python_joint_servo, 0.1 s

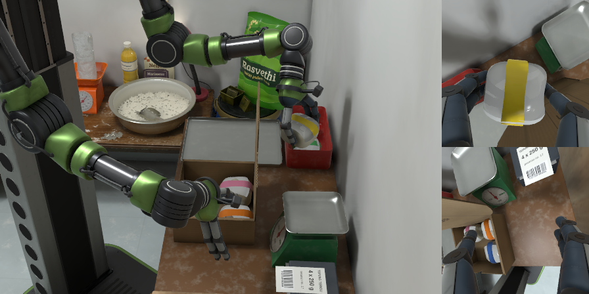R joints -6 18 66 63 -89 63, 582 -6 187, 17 44 -88, 40 -85 -35, 126, tips 0 -75 146, 12 74 147, -12 74 147. L joints 26 10 95 42 -102 68, 555 354 240, 32 5 -94, 2 -100 -5, 81, tips 0 48 146, 12 -50 147, -12 -50 147. Torso joints 829. Base. Camera 1142 -751 1098, -49 63 -60, 79 61 0
right.servo_j([-0.112, 0.323, 1.161, 1.104, -1.556, 1.107])
right.gripper.move(0.126)
right.move_thumb(0.000, -0.075, 0.146)
right.move_index(0.012, 0.074, 0.147)
right.move_middle(-0.012, 0.074, 0.147)
left.servo_j([0.449, 0.169, 1.649, 0.737, -1.781, 1.189])
left.gripper.move(0.081)
left.move_thumb(0.000, 0.048, 0.146)
left.move_index(0.012, -0.050, 0.147)
left.move_middle(-0.012, -0.050, 0.147)
torso.move(0.829)
base.move(0.000, 0.000, 0.000)

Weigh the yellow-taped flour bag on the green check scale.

right.servo_j([-0.111, 0.322, 1.161, 1.104, -1.557, 1.106])
left.servo_j([0.314, 0.288, 1.480, 0.735, -1.779, 1.158])
left.gripper.move(0.066)
left.move_thumb(0.000, 0.039, 0.145)
left.move_index(0.012, -0.040, 0.147)
left.move_middle(-0.012, -0.042, 0.147)
